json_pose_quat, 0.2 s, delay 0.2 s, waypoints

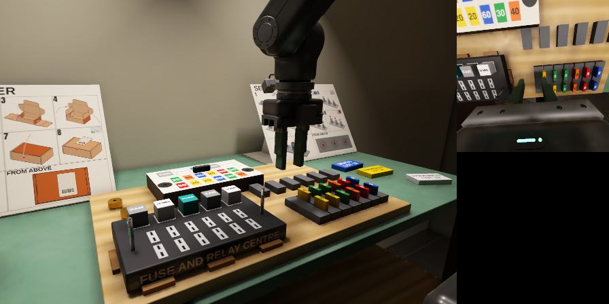R 449 50 120, 0 0 -100, -2 -100 0, 35. Camera 71 415 270, 83 -50 -25, -51 -86 0
{"arm": {"position": [0.449, 0.050, 0.120], "rotation": [0.001, -1.000, 0.012, 0.000], "gripper": 0.035}}

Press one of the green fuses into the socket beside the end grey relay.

{"arm": {"position": [0.435, 0.011, 0.120], "rotation": [-0.002, -1.000, 0.017, 0.000]}}
